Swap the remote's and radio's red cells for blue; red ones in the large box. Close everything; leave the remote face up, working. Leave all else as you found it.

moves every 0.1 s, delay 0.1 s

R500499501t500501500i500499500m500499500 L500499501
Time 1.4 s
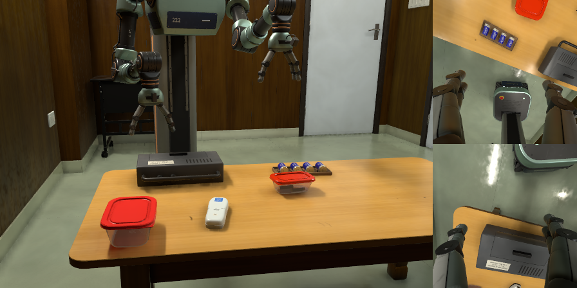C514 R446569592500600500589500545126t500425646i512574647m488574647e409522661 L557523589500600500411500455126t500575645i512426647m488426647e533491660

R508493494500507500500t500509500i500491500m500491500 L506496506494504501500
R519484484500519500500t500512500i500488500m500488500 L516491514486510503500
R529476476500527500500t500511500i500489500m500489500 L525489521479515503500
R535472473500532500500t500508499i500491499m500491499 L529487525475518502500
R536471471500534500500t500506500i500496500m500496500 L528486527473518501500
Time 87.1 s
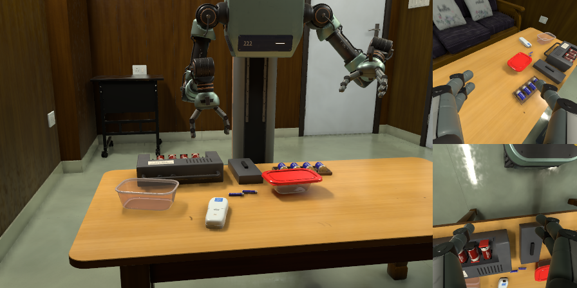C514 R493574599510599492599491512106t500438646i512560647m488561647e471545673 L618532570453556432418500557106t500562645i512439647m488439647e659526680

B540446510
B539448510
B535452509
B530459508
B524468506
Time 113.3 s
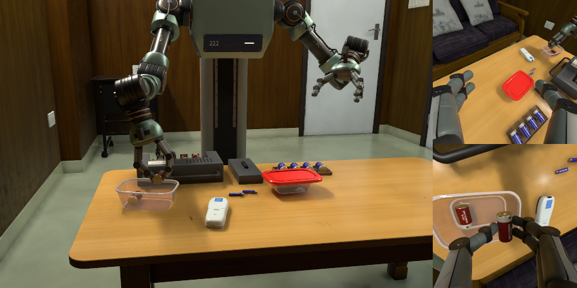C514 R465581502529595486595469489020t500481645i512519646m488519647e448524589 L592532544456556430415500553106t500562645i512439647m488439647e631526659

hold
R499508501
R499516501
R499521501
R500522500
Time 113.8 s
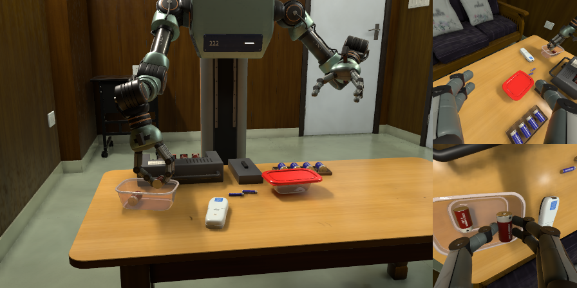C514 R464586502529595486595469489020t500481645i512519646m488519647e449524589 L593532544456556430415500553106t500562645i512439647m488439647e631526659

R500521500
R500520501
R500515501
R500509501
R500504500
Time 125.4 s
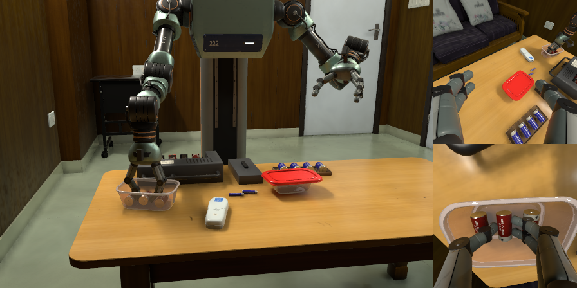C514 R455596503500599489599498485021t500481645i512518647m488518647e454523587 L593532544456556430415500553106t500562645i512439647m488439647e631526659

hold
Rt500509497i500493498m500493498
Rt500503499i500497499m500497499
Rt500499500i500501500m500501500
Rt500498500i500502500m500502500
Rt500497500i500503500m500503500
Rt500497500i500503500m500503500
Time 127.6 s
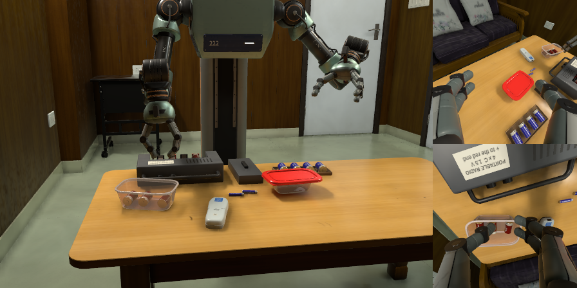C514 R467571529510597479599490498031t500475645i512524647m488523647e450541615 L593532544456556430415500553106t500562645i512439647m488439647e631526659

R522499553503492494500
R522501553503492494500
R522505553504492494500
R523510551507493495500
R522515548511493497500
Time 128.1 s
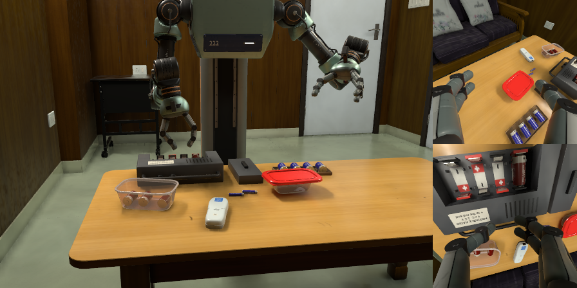C514 R478573555521597487597480510031t500475645i512524647m488523647e454546635 L593532544456556430415500553106t500562645i512439647m488439647e631526659

R521520547513493498500
R517520539512494498500
R509512523
hold
R500499500501500500500
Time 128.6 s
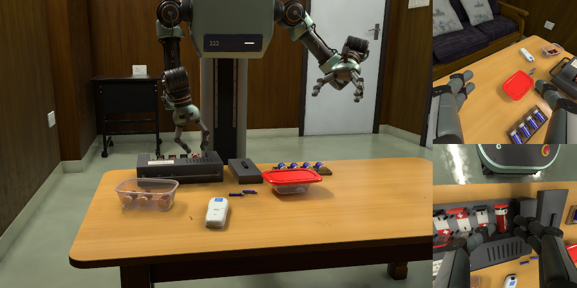C514 R486580571524597503596476515031t500475645i512524647m488523647e463547644 L593532544456556430415500553106t500562645i512439647m488439647e631526659

hold
hold
R499511501t500501501i500499500m500499500
R499522501500499500500t500501501
R499524501t500501500
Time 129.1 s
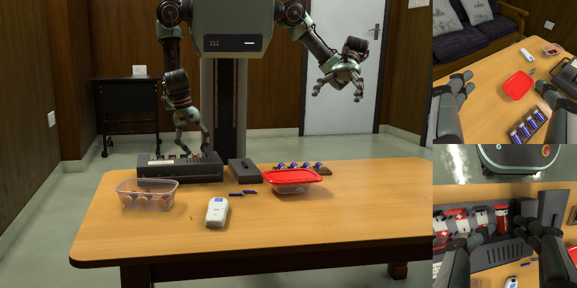C514 R486584571524597504596476515030t500476646i512523647m488523647e462547645 L593532544456556430415500553106t500562645i512439647m488439647e631526659

R500515500
R500507501
hold
hold
Rt500504501i500494500m500495500
hold
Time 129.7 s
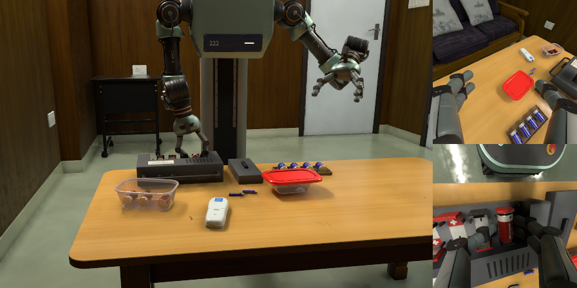C514 R486588571524597504596476515028t500477645i512523647m488522647e462547646 L593532544456556430415500553106t500562645i512439647m488439647e631526659

Rt500504500i500494500m500495500
Rt500501499i500498499m500498499
Rt500507497i500493497m500494498
Rt500513495i500489496m500490496
Rt500517493i500486495m500487495
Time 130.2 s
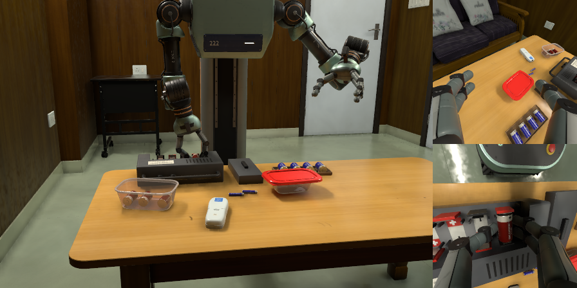C514 R486589571524597504596476515021t500481645i512519647m488519647e462547646 L593532544456556430415500553106t500562645i512439647m488439647e631526659

Rt500516494
Rm500488496
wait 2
R499495501
R499488501
R499479500
R499474498498500499500
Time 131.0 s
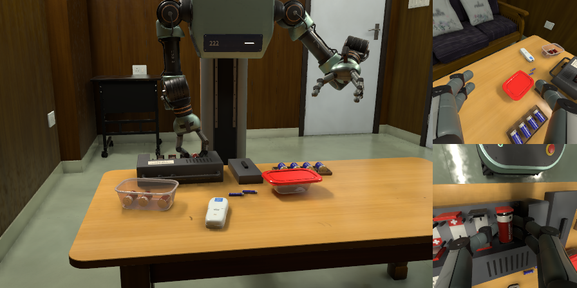C514 R485586571524597505596476515020t500482645i512519647m488519646e462547645 L593532544456556430415500553106t500562645i512439647m488439647e631526659

R496473488491502498500
R490476477485504498500
R485484464487505500500
R482493453493507503500
R480498446497508505500
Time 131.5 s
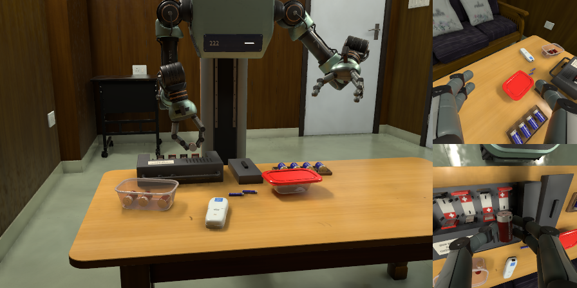C514 R481575560524596488596478514020t500482645i512519647m488519646e455547638 L593532544456556430415500553106t500562645i512439647m488439647e631526659

R479499446497508506500
R479499446497508506500
R480498446497508505500
R480498446497508505500
R480499447496508505500
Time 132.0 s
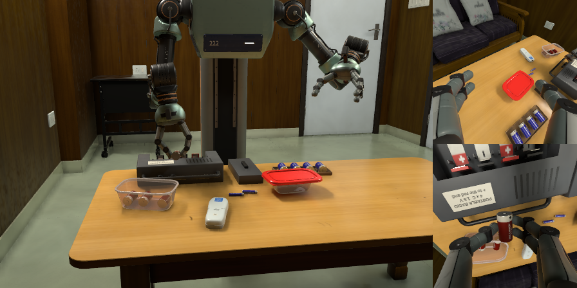C514 R471575532513597482599487501020t500482645i512519647m488519646e452541615 L593532544456556430415500553106t500562645i512439647m488439647e631526659

R480499447496508506500
R480500449497508505500
R485505459502506504500
R489512471508504503500
R492515477511503503500
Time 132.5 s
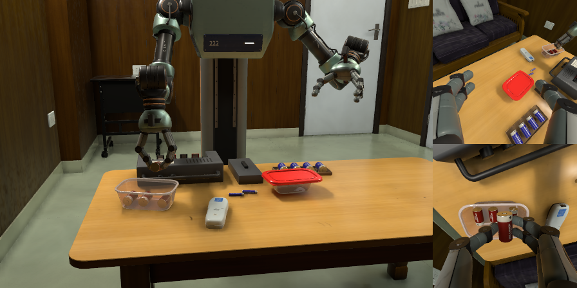C514 R461577507503598480599495488020t500482645i512519647m488519646e454530595 L593532544456556430415500553106t500562645i512439647m488439647e631526659

R494511485508502502500
R498504494503501501500
hold
hold
hold
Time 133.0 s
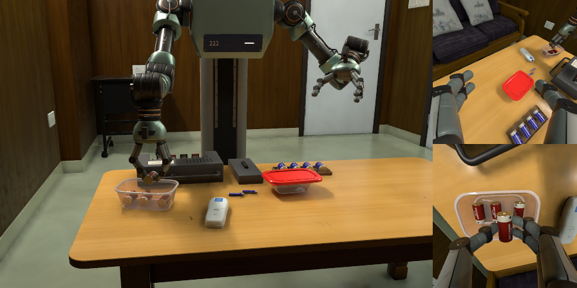C514 R459581502500599490599499486020t500482645i512519647m488519646e456523588 L593532544456556430415500553106t500562645i512439647m488439647e631526659

hold
hold
R499501501
R498503501
R497505501
R497505501500501500500
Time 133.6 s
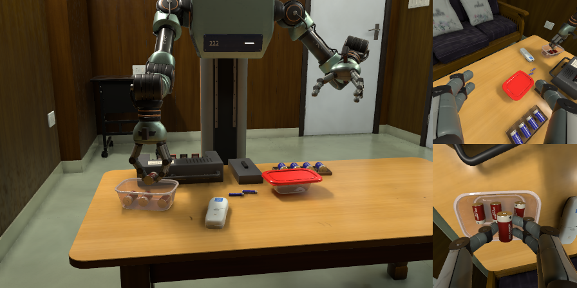C514 R459582502500599490599499486020t500482645i512519647m488519646e455523588 L593532544456556430415500553106t500562645i512439647m488439647e631526659

R498505501
R499505501
R500505501
R500504501
R500504501
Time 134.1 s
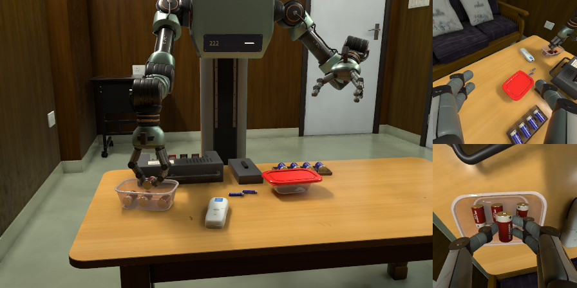C514 R459586502500599490599499485020t500482645i512519647m488519646e455523588 L593532544456556430415500553106t500562645i512439647m488439647e631526659

R500505501
R500505500
R500505500
R500504500
R500505501
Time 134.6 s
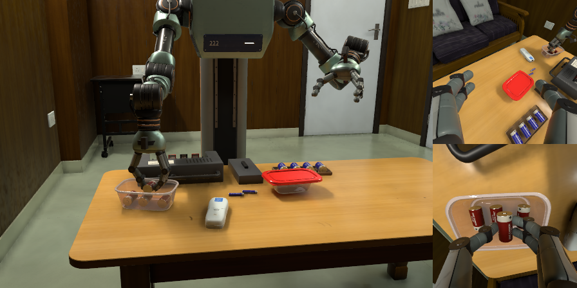C514 R459589502500599490599499485020t500482645i512519647m488519646e456523588 L593532544456556430415500553106t500562645i512439647m488439647e631526659

R500505501
R499505501
R499505501
R499505501
R500505501
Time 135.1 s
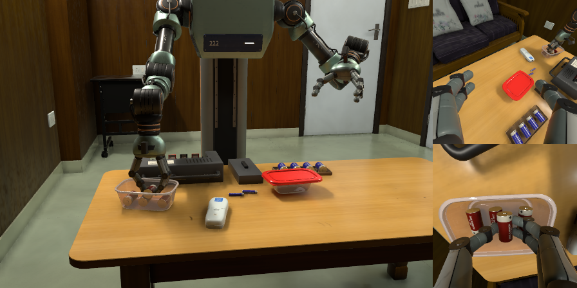C514 R458592502500599490599499485020t500482645i512519647m488519646e456523587 L593532544456556430415500553106t500562645i512439647m488439647e631526659

R500499501
hold
hold
hold
hold
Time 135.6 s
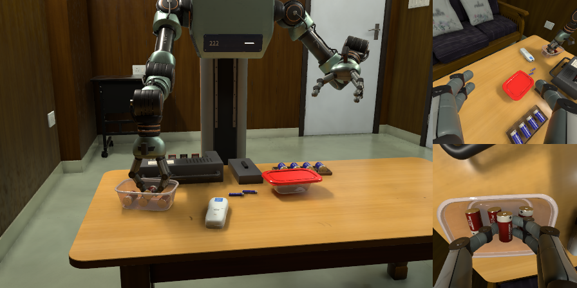C514 R459592502500599490599499485020t500482645i512519647m488519646e456523587 L593532544456556430415500553106t500562645i512439647m488439647e631526659

hold
hold
Rt500509497i500492498m500493498
Rt500502500i500499500m500499500
Rt500499500i500501500m500501500
R500499501t500498500i500502500m500502500
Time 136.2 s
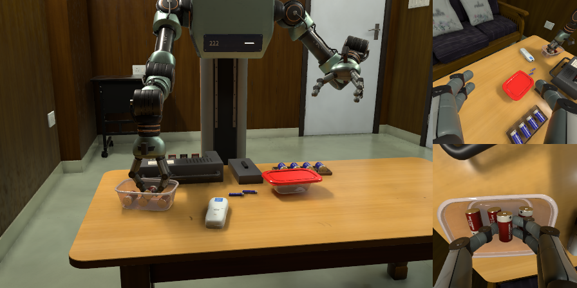C514 R458592502500599490599499485023t500480645i512520647m488520647e456523587 L593532544456556430415500553106t500562645i512439647m488439647e631526659

Rt500497500i500503500m500503500
hold
Rt500498500
hold
Rt500499500
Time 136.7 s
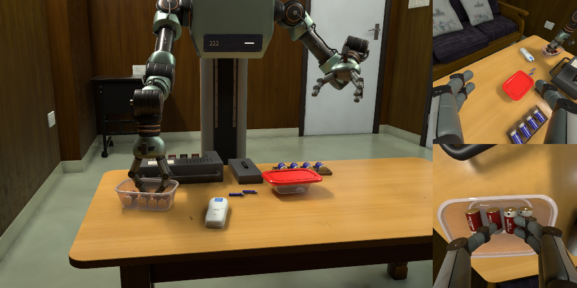C514 R459592502500599490599499485029t500477645i512523647m488523647e456523587 L593532544456556430415500553106t500562645i512439647m488439647e631526659

Rt500499500
R500496501t500499500
R500490501t500499500
R502482501500499500500t500499500
R508472502501498500500
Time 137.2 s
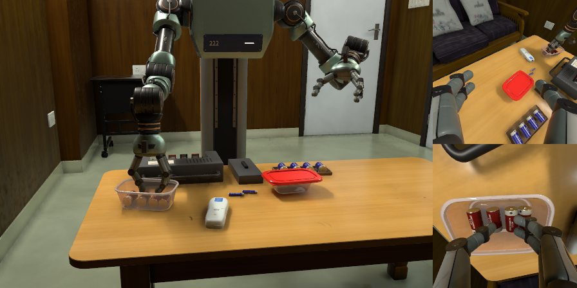C514 R459588503500599490599499485030t500476645i512523647m488523647e456523588 L593532544456556430415500553106t500562645i512439647m488439647e631526659

R519467504502496500500
R534467506503494500500
R545469508504492501500
R550470509504491501500
R549472510504491500500
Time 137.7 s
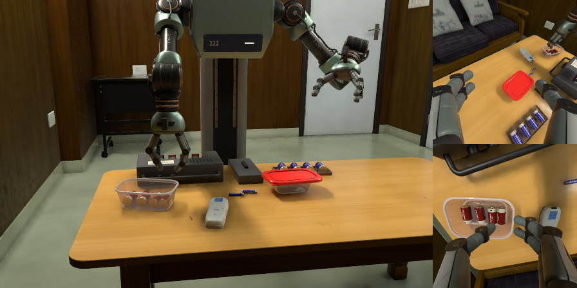C514 R476573505500600495600500496031t500476645i512523647m488523647e466522587 L593532544456556430415500553106t500562645i512439647m488439647e631526659

R551471510505491500500
R542475509504492500500
R523485505
R506495502
R499499500
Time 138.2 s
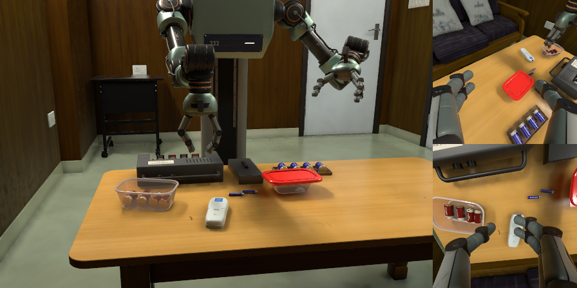C514 R493564509500600499600500507031t500476645i512523647m488523647e477518586 L593532544456556430415500553106t500562645i512439647m488439647e631526659

hold
B499501500
B495506500
B489515500
R500498502 B482525500
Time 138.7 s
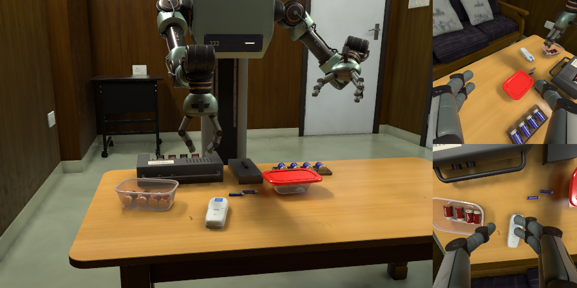C514 R494564510501600500600499506031t500476645i512523647m488523647e479518588 L594532546456557430415500553106t500562645i512439647m488439647e633526661

B476534501
B471541501
B467547501
B463552500
B460555501
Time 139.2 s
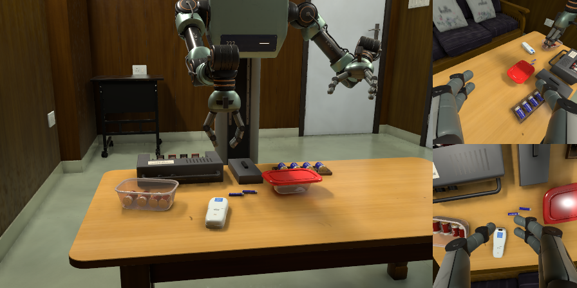C514 R514564528500600500600500507031t500476645i512523647m488523647e498518606 L614532564456556430415500553106t500562645i512439647m488439647e652526679

B458558501
B458559501
B460557501
R499501500501500500500 B460556501
B463551501
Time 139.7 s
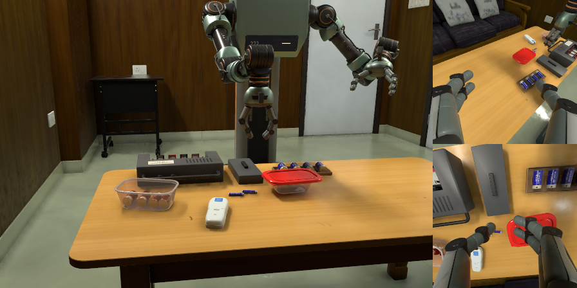C514 R541564553500600500600500507031t500476645i512523647m488523647e524518630 L641532589456556430415500553106t500562645i512439647m488439647e678526704

B468545500
R498500500 B472539500
B478531500
B484522501
B491513501
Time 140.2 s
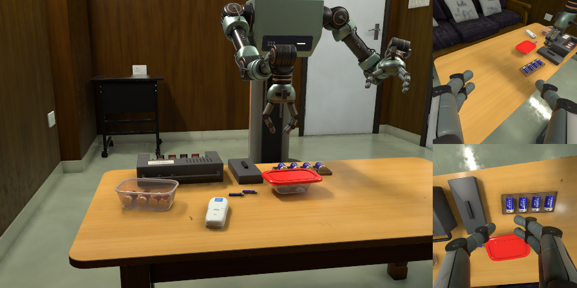C514 R558563569500600500600500507031t500476645i512523647m488523647e541518645 L657532605456556430415500553106t500562645i512439647m488439647e694526720

hold
hold
hold
hold
hold
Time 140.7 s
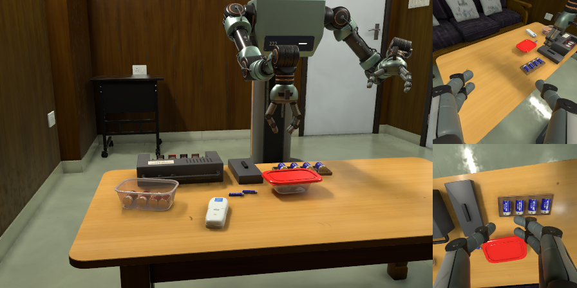C514 R558564570500600500600500507031t500476645i512523647m488523647e542518646 L658532606456556430415500553106t500562645i512439647m488439647e696526721

hold
hold
hold
R499502501e500503499 L499502501e499505499
R499509501e500510499 L499509501e499512499
R499519501e500518499 L499518501e498520499
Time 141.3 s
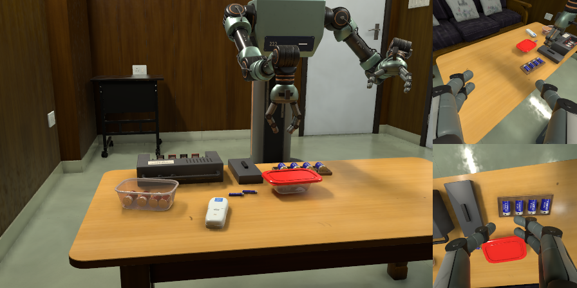C514 R559565570500600500600500507031t500476645i512523647m488523647e542520647 L658534606456556430415500553106t500562645i512439647m488439647e696528721

R500525500e500522500 L500525500e497525500
R500527500e500523500 L500527500e496526500
R500524500e500522500 L500524501e497525500
R499522501e500522500 L499522501e499523499
R499521501e500522499 L499521501e499523499
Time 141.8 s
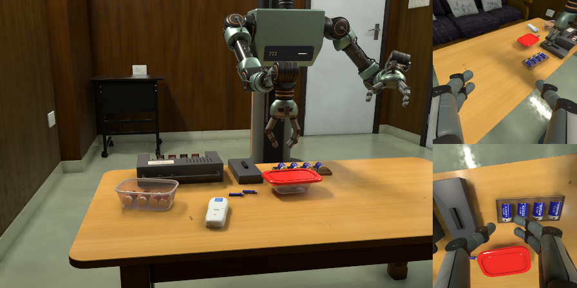C514 R559579570500600500600500507031t500476645i512523647m488523647e542531647 L658547606456556430415500553106t500562645i512439647m488439647e695540722

R499518501e500521499 L499518501e500522498
R499511500e500517498 L500511501e502517497
hold
hold
L499498501
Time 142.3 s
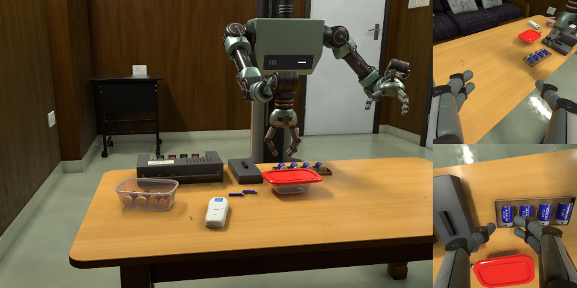C514 R559583570500600500600500507031t500476645i512523647m488523647e542538646 L658552606456556430415500553106t500562645i512439647m488439647e696546721

hold
R500500501
R501509501t500502499i500497499m500498499
R504524502t500506498i500494498m500495498
R505530502t500502500i500497499m500498500
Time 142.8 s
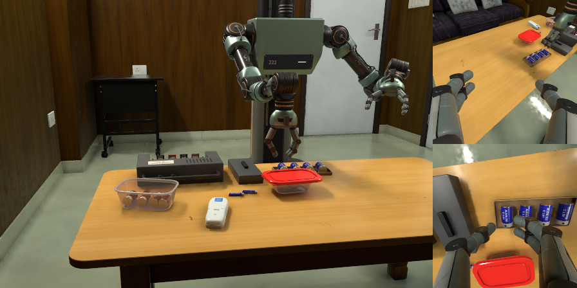C514 R559588570500600500600500507027t500478645i512521646m488521646e542539647 L658552606456556430415500553106t500562645i512439647m488439647e696546721

R503522501t500503499i500497499m500497499
R501512500t500498501i500503501m500502501
R500509501
R500507501m500502501
Ri500501500
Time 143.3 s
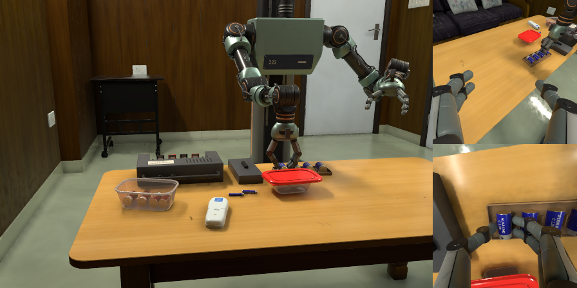C514 R560596570500600500600500507026t500478645i512521646m488521646e542539647 L658552606456556430415500553106t500562645i512439647m488439647e696546721

hold
hold
Rt500504500i500496500m500496500
hold
Rt500504500
Rt500504498
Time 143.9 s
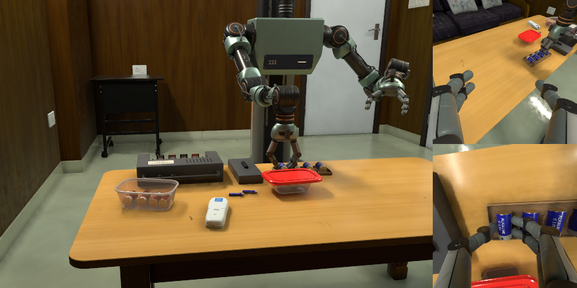C514 R560596570500600500600500507022t500479646i512518646m488518646e542539647 L658552606456556430415500553106t500562645i512439647m488439647e696546721

Rt500514495i500491497m500491497
Rt500523489i500483493m500483493
Rt500525488i500481492m500481492
Rt500525488i500480492m500480492
hold
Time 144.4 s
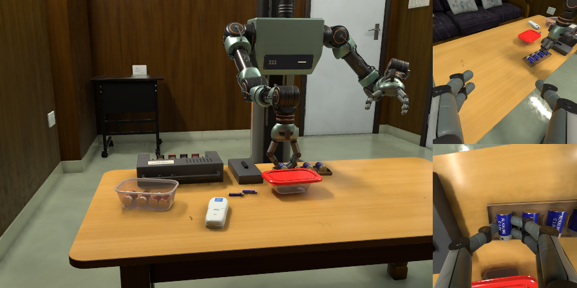C514 R560596570500600500600500507018t500482644i512517646m488517646e542539647 L658552606456556430415500553106t500562645i512439647m488439647e696546721

hold
R499492501
R498482501500502500500
R490474497499512500500
R480472494500524500500
R471472491500533500500
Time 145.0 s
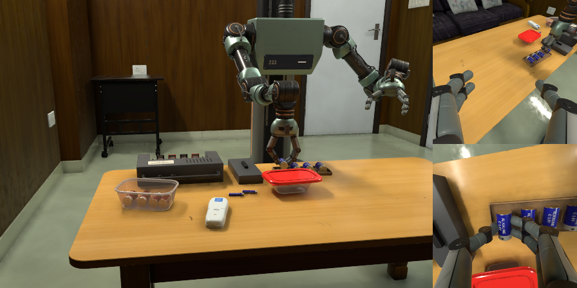C514 R558589570500600500600500496018t500482644i512517646m488517646e540539647 L658552606456556430415500553106t500562645i512439647m488439647e696546721

R467472490500538500500
R465472489500540500500
R466473490500540500500
R466473490500540500500
R466473490500540500500
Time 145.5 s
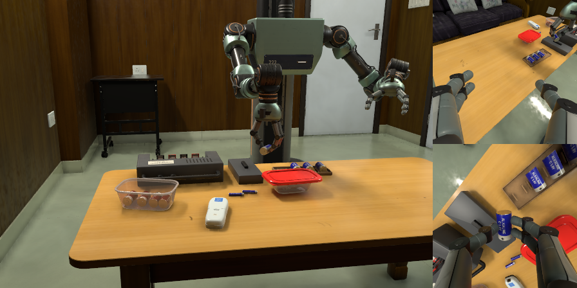C514 R541576564500600500576500435018t500482644i512517646m488517646e530534641 L658552606456556430415500553106t500562645i512439647m488439647e696546721

R466475491500540500500
R465478493500541500500
R465485497500541500500
R465491499500541500500
R466498503500540500500
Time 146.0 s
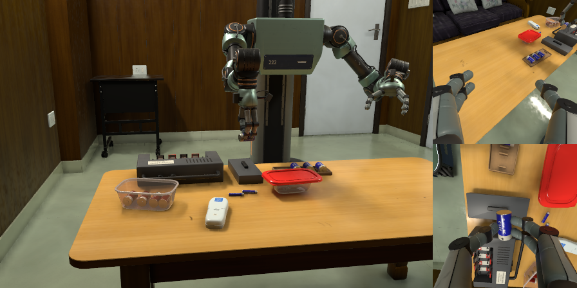C514 R524566561500600500515500401018t500482644i512517646m488517646e520529637 L658552606456556430415500553106t500562645i512439647m488439647e696546721

R467503506500539500500
R467508509500540500500
R467512511500541500500
R467514512500541500500
R467515512500541500500
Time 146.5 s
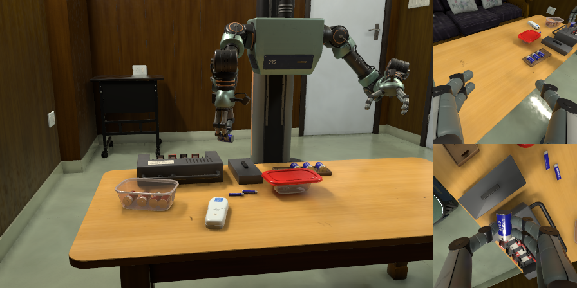C514 R507569564500600500447500415018t500482644i512517646m488517646e508532641 L658552606456556430415500553106t500562645i512439647m488439647e696546721

R466515512500540500500
R467514512499539500500
R466514513499540500500
R469514512500538500500t500523490
R480509508500525500500
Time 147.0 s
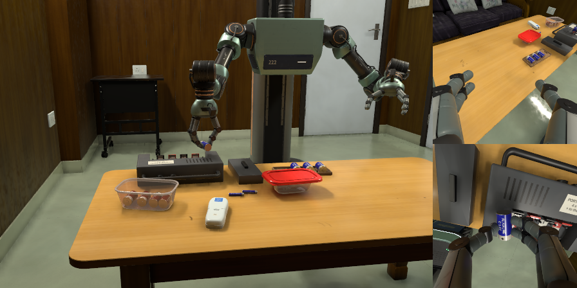C514 R490577570500600500405500469018t500482644i512517646m488517646e496536648 L658552606456556430415500553106t500562645i512439647m488439647e696546721

hold
hold
hold
hold
hold
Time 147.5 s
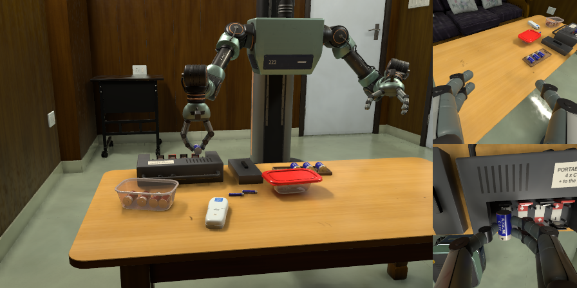C514 R487579571500600500401500484018t500482645i512517646m488517646e495536649 L658552606456556430415500553106t500562645i512439647m488439647e696546721

R499500501
R498502501500499500500
R498503501
R498504501499499500500
R498504501
R499504501
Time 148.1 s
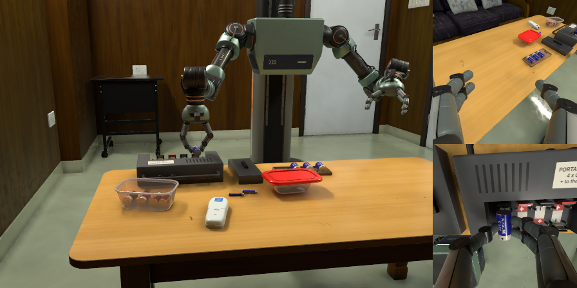C514 R486581572500600499401500483018t500482645i512517646m488517646e494537650 L658552606456556430415500553106t500562645i512439647m488439647e696546721

R500504501
R500505501
R500505501
R500504500
R500504500
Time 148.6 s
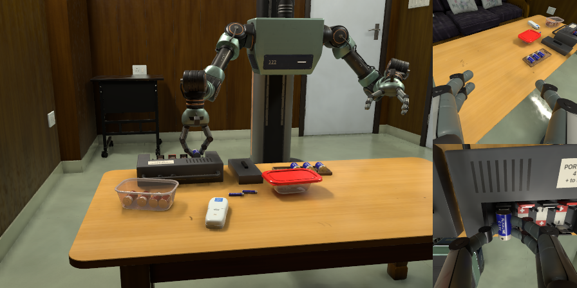C514 R486584572500600499401500483018t500482645i512517646m488517646e495537650 L658552606456556430415500553106t500562645i512439647m488439647e696546721

R500504500
R501505501
R501505501
R500505501
R500505501
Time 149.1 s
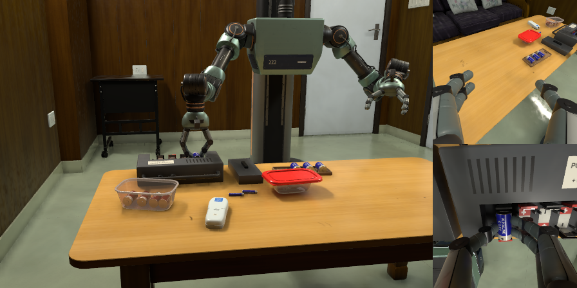C514 R486586571500600499401500483018t500482645i512517646m488516646e495538650 L658552606456556430415500553106t500562645i512439647m488439647e696546721

R500505501
R500499501
hold
hold
hold
